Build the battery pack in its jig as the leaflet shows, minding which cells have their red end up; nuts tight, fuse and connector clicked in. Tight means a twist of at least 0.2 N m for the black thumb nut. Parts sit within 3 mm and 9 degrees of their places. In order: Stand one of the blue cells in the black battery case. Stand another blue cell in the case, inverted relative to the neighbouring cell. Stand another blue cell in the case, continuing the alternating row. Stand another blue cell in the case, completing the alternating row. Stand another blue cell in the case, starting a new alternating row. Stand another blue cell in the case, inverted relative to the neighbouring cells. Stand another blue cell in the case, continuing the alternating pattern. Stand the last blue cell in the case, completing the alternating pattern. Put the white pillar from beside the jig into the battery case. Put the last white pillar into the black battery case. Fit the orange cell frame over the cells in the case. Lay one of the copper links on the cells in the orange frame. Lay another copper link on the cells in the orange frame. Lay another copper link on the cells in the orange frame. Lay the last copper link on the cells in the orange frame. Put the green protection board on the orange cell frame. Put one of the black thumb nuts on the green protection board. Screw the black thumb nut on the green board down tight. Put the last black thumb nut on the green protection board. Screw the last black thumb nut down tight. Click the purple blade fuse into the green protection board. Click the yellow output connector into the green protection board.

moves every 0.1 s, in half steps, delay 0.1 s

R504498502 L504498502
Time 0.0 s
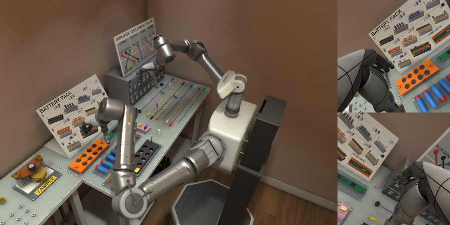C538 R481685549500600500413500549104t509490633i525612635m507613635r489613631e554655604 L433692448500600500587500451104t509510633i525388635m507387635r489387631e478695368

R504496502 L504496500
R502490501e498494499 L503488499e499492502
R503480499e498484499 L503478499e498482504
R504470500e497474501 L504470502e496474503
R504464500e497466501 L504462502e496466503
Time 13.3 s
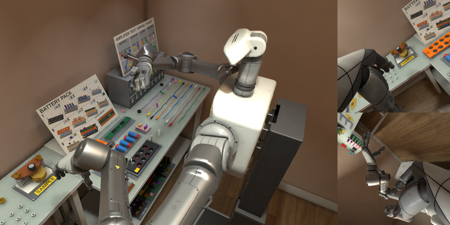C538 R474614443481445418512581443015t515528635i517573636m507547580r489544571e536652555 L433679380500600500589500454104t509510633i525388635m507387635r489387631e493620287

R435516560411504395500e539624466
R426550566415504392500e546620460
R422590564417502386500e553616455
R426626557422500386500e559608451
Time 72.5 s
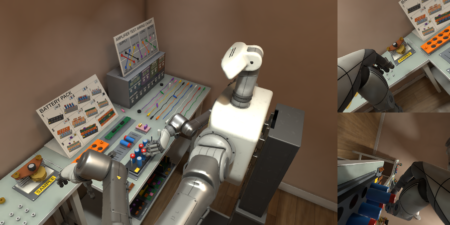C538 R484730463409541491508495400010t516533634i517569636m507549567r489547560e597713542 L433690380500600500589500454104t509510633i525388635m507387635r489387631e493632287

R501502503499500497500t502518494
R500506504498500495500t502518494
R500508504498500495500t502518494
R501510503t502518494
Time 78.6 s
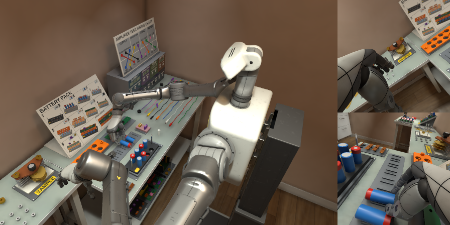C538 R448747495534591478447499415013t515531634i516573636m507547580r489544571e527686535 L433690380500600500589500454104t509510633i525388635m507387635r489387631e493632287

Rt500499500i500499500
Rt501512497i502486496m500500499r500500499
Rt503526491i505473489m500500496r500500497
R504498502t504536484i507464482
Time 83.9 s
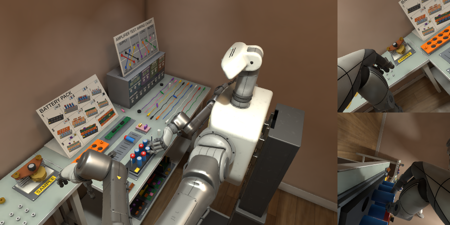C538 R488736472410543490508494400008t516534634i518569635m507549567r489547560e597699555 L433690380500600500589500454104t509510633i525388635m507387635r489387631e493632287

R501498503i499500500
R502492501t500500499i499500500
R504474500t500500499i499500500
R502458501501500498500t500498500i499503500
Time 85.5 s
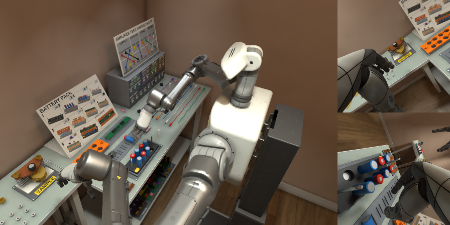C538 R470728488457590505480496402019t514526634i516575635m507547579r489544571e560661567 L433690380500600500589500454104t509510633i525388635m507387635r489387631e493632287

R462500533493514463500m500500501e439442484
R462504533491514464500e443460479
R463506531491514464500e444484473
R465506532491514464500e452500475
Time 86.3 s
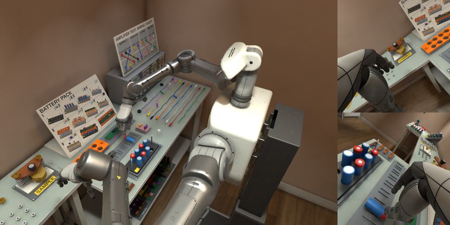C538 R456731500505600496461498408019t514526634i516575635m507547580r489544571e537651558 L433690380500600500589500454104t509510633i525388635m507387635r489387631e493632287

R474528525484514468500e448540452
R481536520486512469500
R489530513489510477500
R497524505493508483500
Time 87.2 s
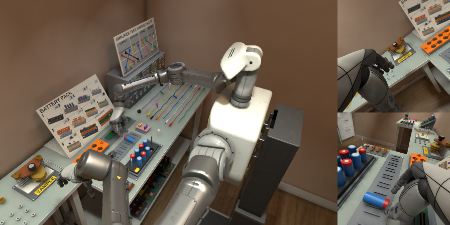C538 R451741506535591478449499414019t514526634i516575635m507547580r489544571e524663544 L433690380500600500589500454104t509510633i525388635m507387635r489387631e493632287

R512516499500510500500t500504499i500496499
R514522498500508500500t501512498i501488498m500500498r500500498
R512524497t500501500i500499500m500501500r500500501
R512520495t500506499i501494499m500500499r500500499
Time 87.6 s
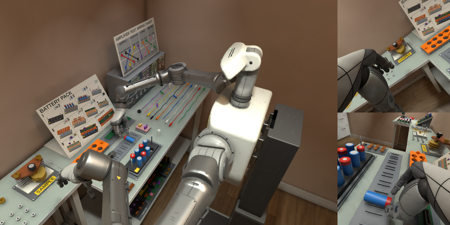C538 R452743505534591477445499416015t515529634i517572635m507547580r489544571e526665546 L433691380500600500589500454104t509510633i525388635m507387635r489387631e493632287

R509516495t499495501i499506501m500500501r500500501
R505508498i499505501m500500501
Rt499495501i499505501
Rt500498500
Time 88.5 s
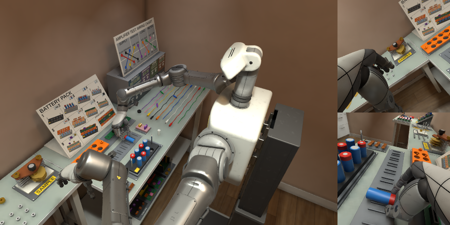C538 R453747504534591477445499417013t515530634i517571636m507547580r489544571e527667546 L433690380500600500589500454104t509510633i525388635m507387635r489387631e493632287

Rt501508498i501491498
Rt502522492i504477491m500500497r500500497
Rt504535485i507465483
Rt504539482i507463481m500500496r500500497
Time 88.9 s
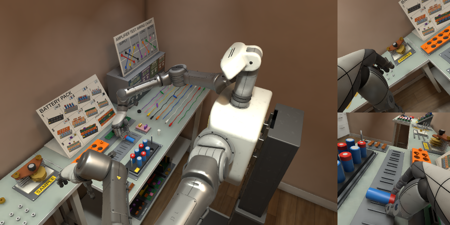C538 R453747504534591477445499417010t515532635i516569636m507547580r489544571e527667546 L433690380500600500589500454104t509510633i525388635m507387635r489387631e493632287

R504496500t504538483m500500497r500500497
R504484500t504538483m500500497r500500497
R504466500499498502500t504537483m500500497r500500497
R504446500498490513500t504537483m500500497r500501497e507470517
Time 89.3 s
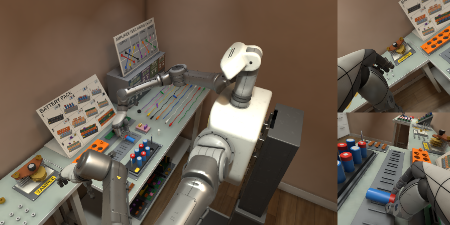C538 R454747504534591477445499417008t516533634i517567636m507547575r489544567e527666547 L433690380500600500589500454104t509510633i525388635m507387635r489387631e493632287

R507430499498482523500t504537483m500500497r500501497e516466526
R510426498498478528500t504537483m500500497r500501497e522466528
R513430495497478530500t504537483m500500497r500501498
R517432493496480531500t504537483m500500497
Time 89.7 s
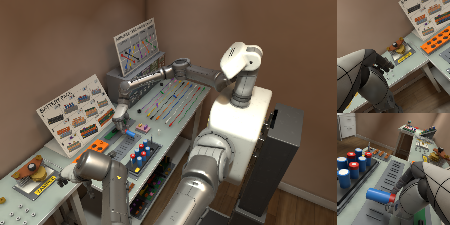C538 R454735504525595479453493412008t516533634i517568636m507548572r489545563e532659552 L433691380500600500589500454104t509510633i525388635m507387635r489387631e493632287

R521434493496480531500t504537483m500501498r500502499
R528438489497482534500t504537483
R534446485497486534500t504537483m500501499e549480533
R545458480497488534500t504537483
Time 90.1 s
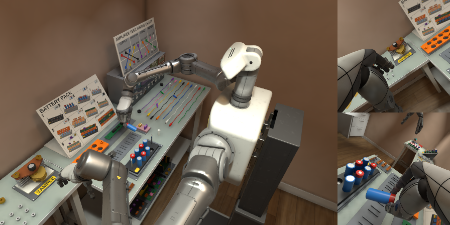C538 R456722503505598480470482406009t516533634i517568636m507548568r489546561e541654560 L433690380500600500589500454104t509510633i525388635m507387635r489387631e493632287

R552468476499488535500t504537483
R555482473499490535500t504537483
R556494472499492535500t504537483
R559502471500492536500t504537483
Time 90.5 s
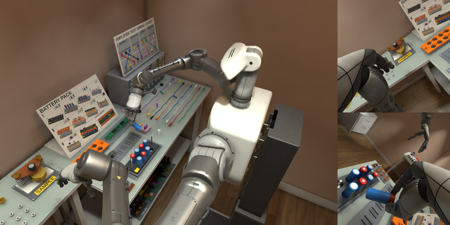C538 R466713497479595479486475404009t516533634i517568636m507549567r489547560e555652567 L433690380500600500589500454104t509510633i525388635m507387635r489387631e493632287

R559502471502492537500t504537483e563506517
R557502470502494537500t504537483e559498515
R557504470502496537500t504537483e556500512
R554506471504498538500t504537483e559508511
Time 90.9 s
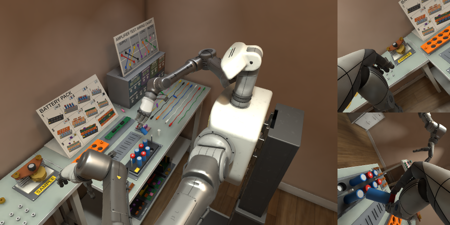C538 R476713491455587479497475403009t516533634i517568636m507549567r489547560e569652571 L433690380500600500589500454104t509510633i525388635m507387635r489387631e493632287

R554508471507498537500t504537483e562530506
R552516470507498537500t504537483
R547526472506500538500t504537483
R538538476508502539500t504537483
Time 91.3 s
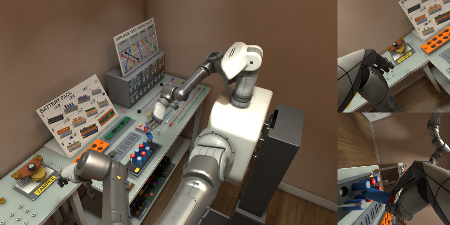C538 R487715485434573481505480402009t516533634i517568636m507549567r489547560e582659572 L433690380500600500589500454104t509510633i525388635m507387635r489387631e493632287

R530546484510502538500t504537483
R522552491511504537500t504537483
R514552494511504537500t504537483
R509544495510504529500t504537483
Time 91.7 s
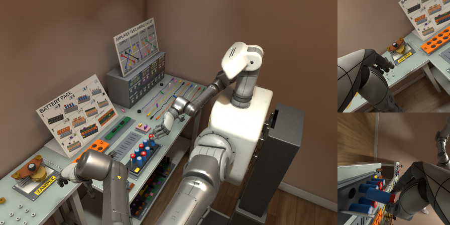C538 R492722481418556485508487401009t516533634i517568636m507549567r489547560e600683564 L433690380500600500589500454104t509510633i525388635m507387635r489387631e493631287

R505530498508502520500t504537483
R504514500504502511500t504537483
R502504501t504537483
Rt504537483
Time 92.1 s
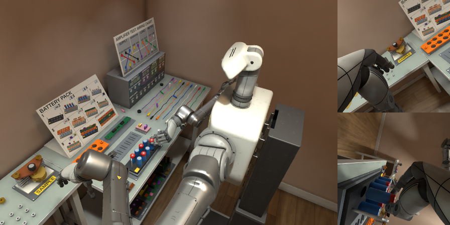C538 R493730481409541490508494400009t516533634i517568636m507549567r489547560e608694557 L433690380500600500589500454104t509510633i525388635m507387635r489387631e493631287

Rt504537483
Rt504537483
R500502500502500496500t504537483
R500506500503500495500t504537483
R500510500t504537483
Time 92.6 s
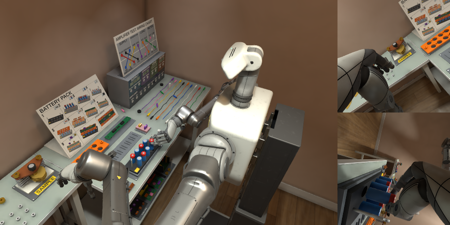C538 R493730481409541491508495400009t516533634i517568636m507549567r489547560e607694557 L433690380500600500589500454104t509510633i525388635m507387635r489387631e493631287

R500512500t504537483
R502514501t504537483
R504518502t504537483
R504516500t504537483
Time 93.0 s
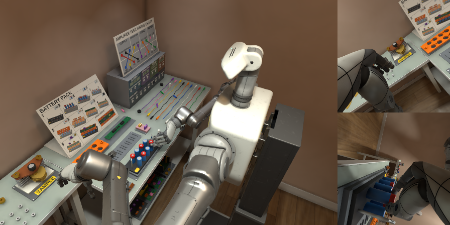C538 R492733481410543491507495400009t516533634i517568636m507549567r489547560e606695557 L433690380500600500589500454104t509510633i525388635m507387635r489387631e493631287

R503512499t504537483
R502506501t504537483
Rt504537483
Rt504537483
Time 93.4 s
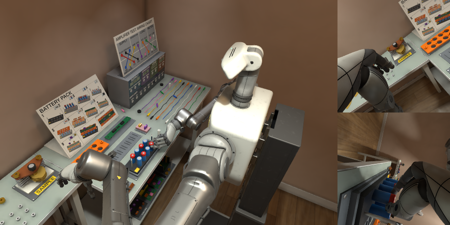C538 R493736481410543491507495400009t516533634i517568636m507549567r489547560e606696556 L433690380500600500589500454104t509510633i525388635m507387635r489387631e493631287

Rt504537483
Rt503529489i505471487
Rt501510497i502490497
Rt500499500i500501500
R502496501
R502492501t500499500
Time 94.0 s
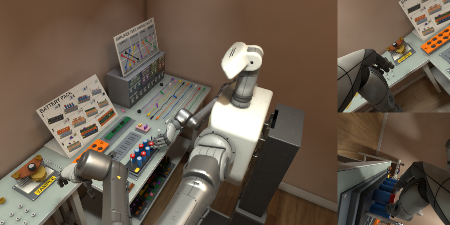C538 R493736481410543491507495400012t515531634i517570636m507549567r489547560e606695556 L433690380500600500589500454104t509510633i525388635m507387635r489387631e493631287

R503474499i500500499
R503456499499502497500t500498500i500502500
R501446498500510487500t499495500i499506500m500499504r500499503
R500444500501518476500m500498507r500497506
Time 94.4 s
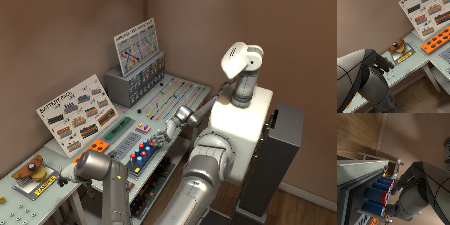C538 R493730481411544492506495400014t515530634i517571636m507549568r489547561e607694557 L433690380500600500589500454104t509510633i525388635m507387635r489387631e493631287

R501448507502522472500i500503500m500498508r500497507
R503452512501522474500m500498505r500498506e463474522
R503456517499522475500m500499504r500499504e429394568
R503462526496522471500r500500503e406328588
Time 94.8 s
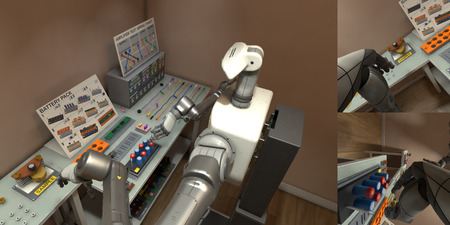C538 R493720483421561506490496401019t514526634i517576636m507546576r489543569e603694558 L433690380500600500589500454104t509510633i525388635m507387635r489387631e493631287

R506468538494522471500m500500502e416310573
R509476546493524470500m500501502e439332544
R509484551493524470500e465364525
R510490552491524469500t500501500e483396512
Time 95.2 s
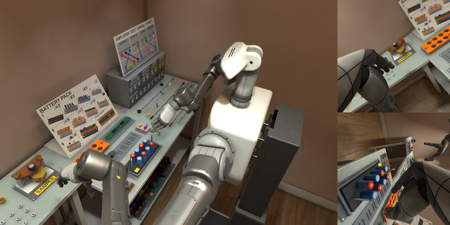C538 R494715492437576516471497404019t514525634i517576636m507546579r489544571e587660572 L433691380500600500589500454104t509510633i525388635m507387635r489387631e493631287

R510494554489524468500
R508496553488524470500
R506498552487524472500
R506502552487526472500
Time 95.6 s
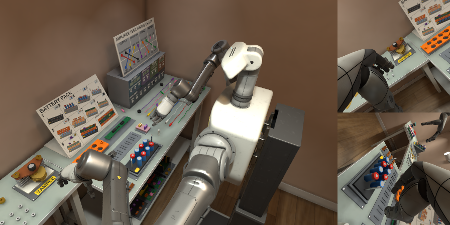C538 R497714503459589518454497411019t515526634i517576636m507546580r489544571e586641574 L433690380500600500589500454104t509510633i525388635m507387635r489387631e493631287

R507508550486526473500
R507518546485524475500
R507528541484524474500
R505536531481524475500
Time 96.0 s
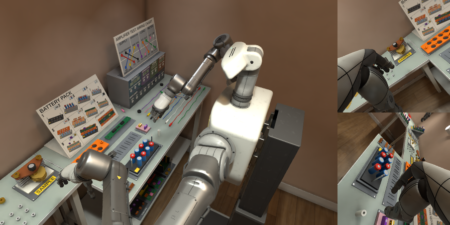C538 R498717512477596515440498420019t515526634i517576636m507546580r489544571e587632574 L433690380500600500589500454104t509510633i525388635m507387635r489387631e493631287

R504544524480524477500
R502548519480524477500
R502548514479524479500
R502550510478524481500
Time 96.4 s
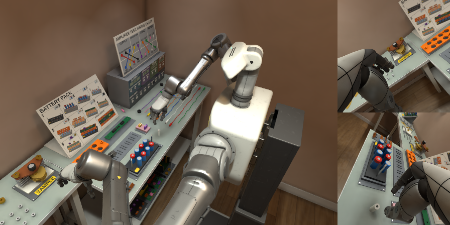C538 R500726517497600502427499432019t515526634i517576636m507546580r489544571e584632573 L433690380500600500589500454104t509510633i525388635m507387635r489387631e493631287

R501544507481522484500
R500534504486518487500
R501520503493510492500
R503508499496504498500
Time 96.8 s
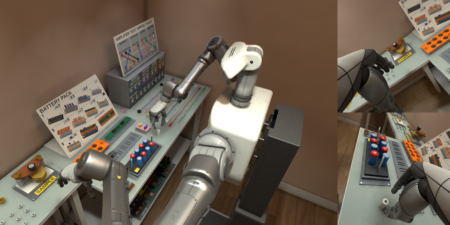C538 R500736518509599487416501445019t515526634i517576636m507546580r489544571e579635573 L433690380500600500589500454104t509510633i525388635m507387635r489387631e493631287

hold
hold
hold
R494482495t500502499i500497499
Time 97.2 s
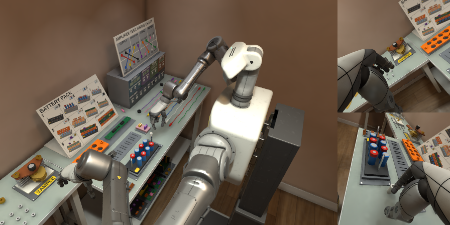C538 R500737518509599486416500446019t515526634i517576636m507546580r489544571e579636573 L433690380500600500589500454104t509510633i525388635m507387635r489387631e493631287

R481470489t500507498i500492498m500501499r500500499e478478496
R455480474t500502500i500497500m500501501r500500501
R438502463t500507499i501493499m500500499r500500499
R452516470t501513497i502487496m500500496r500500497
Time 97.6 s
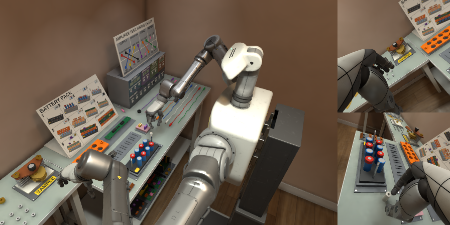C538 R493733514509599486416500446013t515530633i517571635m507547579r489543571e574634573 L433690380500600500589500454104t509510633i525388635m507387635r489387631e493632287

R481520484t499496501i499504501m499500501r500500501
R500512496r500500502
Rm500500502
Rm500500501
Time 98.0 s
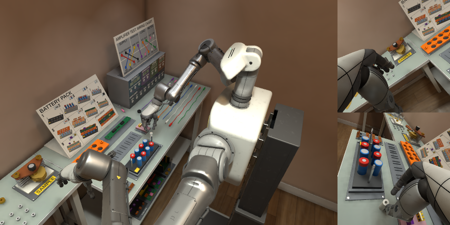C538 R488737511510599486416500446014t515529634i517572636m506547580r489543571e568640572 L433690380500600500589500454104t509510633i525388635m507387635r489387631e493632287

hold
hold
hold
R504508500
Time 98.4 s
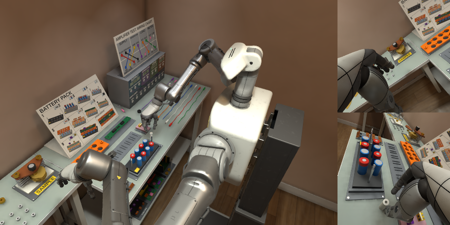C538 R488737511509599486416500446017t515527634i516574636m507547581r489544571e568640572 L433690380500600500589500454104t509510633i525388635m507387635r489387631e493632287

R505518498
R504524495
R504526495
R504524495
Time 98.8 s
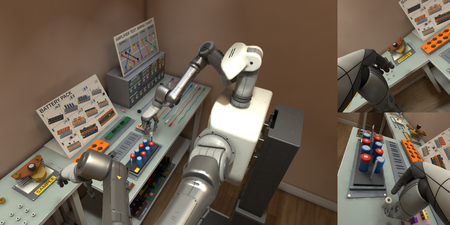C538 R489741511510599486416500446017t515527634i516574636m507547581r489544571e568643571 L433690380500600500589500454104t509510633i525388635m507387635r489387631e493632287

R504518497
hold
hold
hold
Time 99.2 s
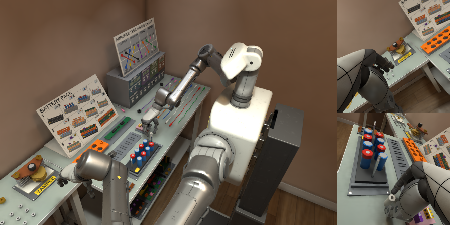C538 R489744511509599486416500446017t515527634i516574636m507547581r489544571e568647571 L433690380500600500589500454104t509510633i525388635m507387635r489387631e493632287

Rt501505500i500495500
Rt501506500i500493500
Rt501506500i500493500
Rt501505500i501493500
Rt501504500i501493500
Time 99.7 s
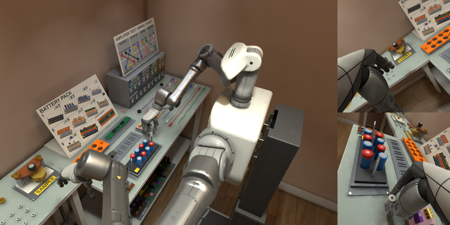C538 R489744511509599486416500446007t516533634i517567636m507547580r489544571e568647571 L433690380500600500589500454104t509510633i525388635m507387635r489387631e493632287

Rt501504500i501493499
Rt500503499i500495498m500500499
Rt501507498i501492497m500500497r500500497
R503492499t501508497m500500496
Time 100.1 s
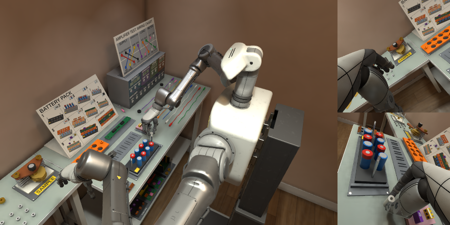C538 R489744511509599486416500446004t516534635i517563636m507547580r489544571e568647571 L433690380500600500589500454104t509510633i525388635m507387635r489387631e493632287

R503476499t501509498r500500497
R503454499500506500500t501508498i501492498m500500497r500500497
R504432497500520500500m500500497r500500497
R504420491500530500500
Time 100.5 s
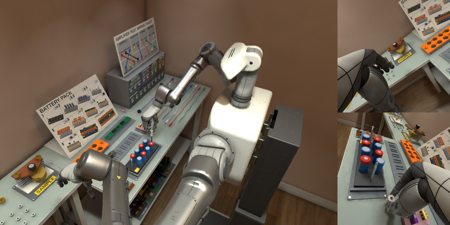C538 R489737510509599486414500449003t516535634i517562636m507547576r489544567e570644572 L433690380500600500589500454104t509510633i525388635m507387635r489387631e493632287

R505416485500534500500m500500497r500501497
R506422470500534500500
R507432454500534500500m500500497r500501498
R507450439500534500500
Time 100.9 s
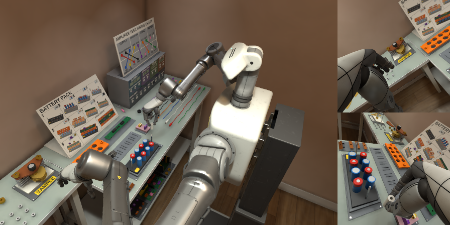C538 R490721506505599484404501472003t516535634i517562636m507548572r489545564e578644573 L433690380500600500589500454104t509510633i525388635m507387635r489387631e493632287

R508470428500532500500m500500497r500501498e461544490
R507492439500526500500e457546488
R506508465499518502500
R504512487499510502500
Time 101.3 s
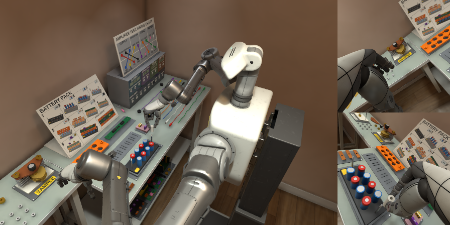C538 R491715494502599484400501491003t516535634i517562636m507548570r489546562e573652572 L433690380500600500589500454104t509510633i525388635m507387635r489387631e493631287

R504506497
hold
hold
hold
R502504501
